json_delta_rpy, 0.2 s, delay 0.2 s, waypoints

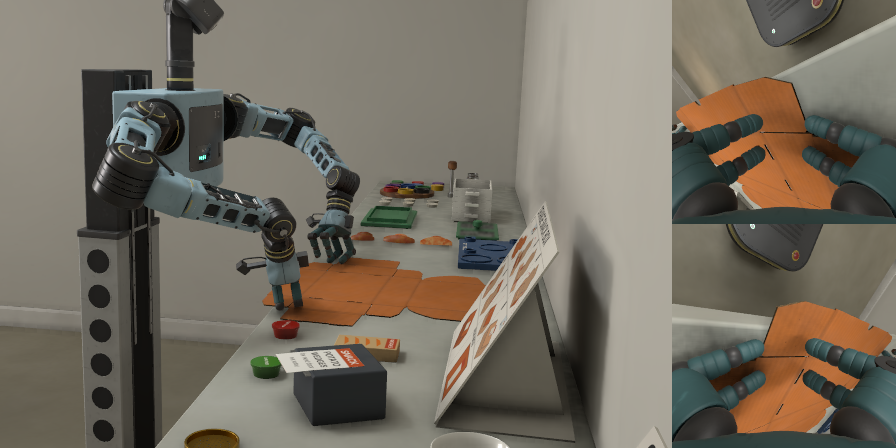R 370 -175 9, -2 49 -87, -38 80 46, 35, tips 19 -25 110, 19 27 111, -19 27 111, -19 -27 111. L 370 168 10, -2 -49 -87, 38 80 -46, 36, tips 19 26 110, 19 -26 111, -19 -26 111, -19 26 111. Base. Camera 856 -1765 502, -23 95 -19, 97 24 2

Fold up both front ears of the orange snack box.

{"right": {"position": {"x": -0.3, "y": 12.8, "z": 21.8}, "rotation": {"roll": 0.0, "pitch": -0.1, "yaw": -0.1}, "grip": 0.33, "thumb": {"thumb_x": 0.0, "thumb_y": -2.8, "thumb_z": 1.8}, "index": {"index_x": 0.0, "index_y": 0.1, "index_z": 0.2}, "middle": {"middle_x": 0.0, "middle_y": 0.1, "middle_z": 0.2}, "ring": {"ring_x": 0.0, "ring_y": -0.1, "ring_z": 0.2}}, "left": {"position": {"x": -0.3, "y": -12.1, "z": 22.4}, "rotation": {"roll": 0.1, "pitch": -0.2, "yaw": 0.3}, "grip": 0.33, "thumb": {"thumb_x": 0.0, "thumb_y": 1.7, "thumb_z": 1.7}, "index": {"index_x": 0.0, "index_y": -0.2, "index_z": 0.0}, "middle": {"middle_x": 0.0, "middle_y": -0.2, "middle_z": 0.0}, "ring": {"ring_x": 0.0, "ring_y": 0.2, "ring_z": 0.0}}, "base": {"forward": 0.2, "left": 0.6, "turn_left": 0.0}}
